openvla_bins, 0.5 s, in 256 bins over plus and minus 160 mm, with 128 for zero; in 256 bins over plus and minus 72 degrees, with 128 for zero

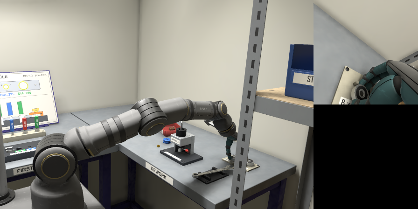R 299 199 1094, -4 97 24, 96 -2 28, 25, tips 13 19 104, 20 56 105, 5 57 105. Base. Camera 466, 4 -97 -24

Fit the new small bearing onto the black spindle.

128 118 126 128 128 128 29 128 129 128 127 126 127 128 127 128 128 128 128
